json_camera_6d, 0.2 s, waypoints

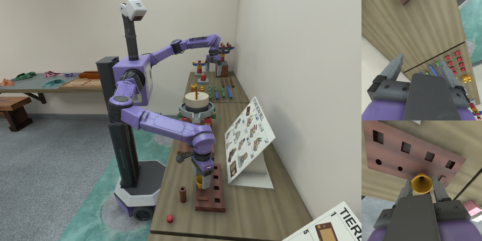R 87 243 776, 4 88 47, 40 42 -81, 53. L 228 -337 1344, 4 88 47, -66 -33 67, 94. Base. Camera 1434, -4 -88 -47
{"right": {"position": [0.087, 0.243, 0.776], "rotation": [0.914, -0.225, 0.337, 0.403, 0.419, -0.814], "gripper": 0.053}, "left": {"position": [0.228, -0.337, 1.344], "rotation": [-0.750, 0.342, -0.566, -0.660, -0.331, 0.674], "gripper": 0.094}, "base": [0.000, 0.000, 0.000]}

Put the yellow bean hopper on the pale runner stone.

{"right": {"position": [0.093, 0.212, 0.768], "rotation": [0.910, -0.228, 0.346, 0.413, 0.422, -0.807], "gripper": 0.048}, "left": {"position": [0.228, -0.337, 1.344], "rotation": [-0.750, 0.342, -0.566, -0.660, -0.331, 0.674], "gripper": 0.094}, "base": [-0.001, 0.000, 0.000]}
